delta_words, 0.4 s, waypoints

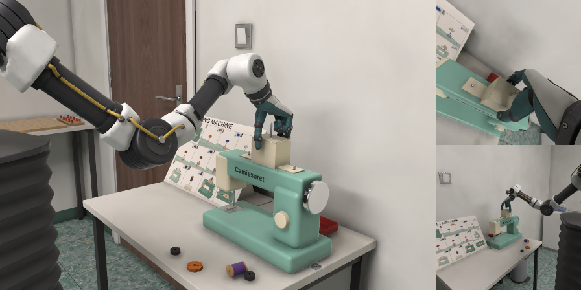R 142 264 1086, 0 100 0, 79 0 61, 71, tips 14 4 124, 24 89 125, 6 90 126, -10 41 63, -21 39 58. Base. Camera 559, 0 24 97, 100 -1 0

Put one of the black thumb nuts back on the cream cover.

R up 5 tipaway 0 close 1t500499500i500500500m500500500r500500502l501501502 B500500500
